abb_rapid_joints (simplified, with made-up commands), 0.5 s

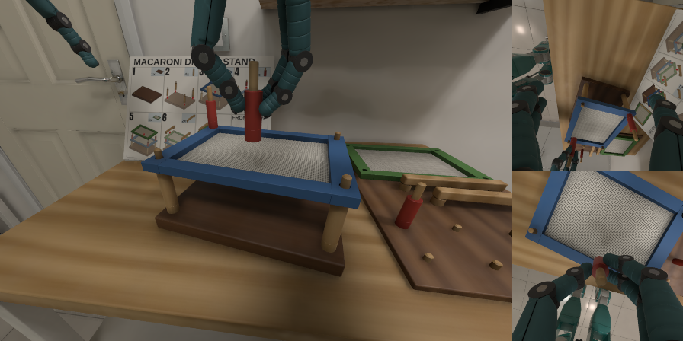R joints 95 30 -60 106 -101 98 -16, 410 41 212, 24 8 -97, 33 -94 0, 11, tips 0 -14 146, 12 15 147, -12 15 147. L joints 70 79 -38 96 -75 100 43, 456 323 254, 2 -23 -97, 100 10 0, 126, tips 0 75 145, 12 -74 147, -12 -74 147. Torso joints 481. Base. Head 7 29. Camera 198 10 242, 87 10 -48, 12 -99 0
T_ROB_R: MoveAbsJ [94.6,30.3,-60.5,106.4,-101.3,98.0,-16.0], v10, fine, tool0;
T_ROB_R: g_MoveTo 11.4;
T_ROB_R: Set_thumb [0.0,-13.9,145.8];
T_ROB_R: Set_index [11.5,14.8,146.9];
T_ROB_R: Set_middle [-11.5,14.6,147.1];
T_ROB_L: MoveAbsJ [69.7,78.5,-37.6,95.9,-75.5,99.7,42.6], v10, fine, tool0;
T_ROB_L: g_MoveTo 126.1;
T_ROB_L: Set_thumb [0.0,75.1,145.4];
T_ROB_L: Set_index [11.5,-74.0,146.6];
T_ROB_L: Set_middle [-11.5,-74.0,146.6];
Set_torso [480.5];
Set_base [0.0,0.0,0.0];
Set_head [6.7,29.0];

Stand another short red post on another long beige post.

T_ROB_R: MoveAbsJ [102.4,13.1,-62.8,84.6,-102.6,94.0,-24.0], v300, fine, tool0;
T_ROB_R: g_MoveTo 0.0;
T_ROB_R: Set_thumb [0.0,-8.4,144.0];
T_ROB_R: Set_index [11.5,10.5,145.7];
T_ROB_R: Set_middle [-11.5,10.1,145.7];
Set_base [0.1,0.0,0.0];
Set_head [6.6,28.9];
